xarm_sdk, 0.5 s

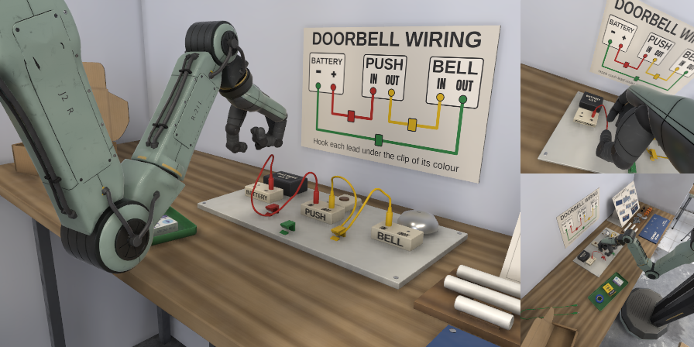R 566 95 145, 7 25 -97, 97 -24 1, 10, tips 22 36 129, 23 77 131, 8 53 89, -14 49 80. Camera -110 -547 377, 71 65 -29, 67 -74 0
arm.set_servo_cartesian([565.5, 94.6, 144.7, 179.6, -14.8, 76.5])
arm.set_gripper_position(70)
arm.move_thumb(22.3, 36.2, 128.6)
arm.move_index(23.4, 76.9, 130.9)
arm.move_middle(8.2, 52.7, 89.1)
arm.move_ring(-13.7, 48.6, 79.7)

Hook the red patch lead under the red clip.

arm.set_servo_cartesian([535.6, 82.3, 115.9, 179.3, -27.1, 49.7])
arm.set_gripper_position(82)
arm.move_thumb(22.3, 34.8, 128.6)
arm.move_index(23.4, 78.1, 131.0)
arm.move_middle(8.2, 52.7, 89.2)
arm.move_ring(-13.7, 48.6, 79.8)
